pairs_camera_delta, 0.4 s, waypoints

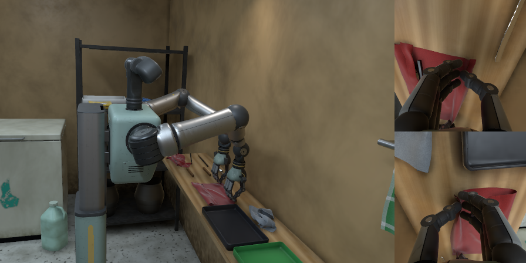R 174 310 1598, -13 97 20, -94 -6 -33, 0, tips 0 -7 143, 23 5 145, 0 10 147, -23 5 145. L 122 257 1810, -12 97 20, 95 5 32, 0, tips 0 7 145, 23 -5 147, 0 -8 147, -23 -4 147. Base. Camera 691, 6 -97 -23

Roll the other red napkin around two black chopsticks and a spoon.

R: position x=+0 y=+0 z=+0 thumb thumb_x=+0 thumb_y=+5 thumb_z=-2 index index_x=+0 index_y=+0 index_z=+0 middle middle_x=+0 middle_y=-5 middle_z=-2 ring ring_x=+0 ring_y=+1 ring_z=+0 | L: position x=+2 y=+1 z=-1 grip=+4 thumb thumb_x=+0 thumb_y=+5 thumb_z=+0 index index_x=+0 index_y=-6 index_z=+0 middle middle_x=+0 middle_y=-4 middle_z=+0 ring ring_x=+0 ring_y=-6 ring_z=+0 | base forward=+0 left=+0 turn_left=+0.0
